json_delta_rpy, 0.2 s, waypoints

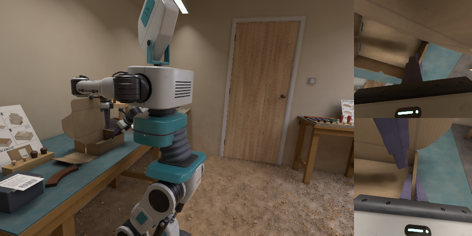R 503 -131 39, 70 10 -71, 15 -99 0, 9. L 504 -97 114, 1 -10 -100, 62 -78 8, 0. Base. Camera -419 777 434, 43 -88 -20, -89 -45 5

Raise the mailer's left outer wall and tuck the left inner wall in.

{"right": {"position": {"x": 0.0, "y": 0.0, "z": -4.0}, "rotation": {"roll": 0.1, "pitch": 0.0, "yaw": 0.0}, "grip": 0.03}, "left": {"position": {"x": -11.9, "y": 52.0, "z": 5.0}, "rotation": {"roll": -0.9, "pitch": 1.2, "yaw": 8.0}, "grip": 0.31}, "base": {"forward": -0.1, "left": 0.1, "turn_left": 0.0}}
